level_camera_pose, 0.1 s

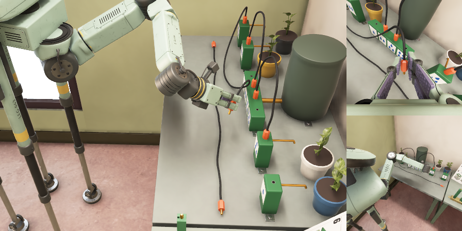R 168 769 916, 72 60 35, 58 -24 -78, 16. Base. Camera 905, -1 67 74, 100 1 0
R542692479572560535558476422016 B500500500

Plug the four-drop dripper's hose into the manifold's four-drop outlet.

R547691482580546539552480417000
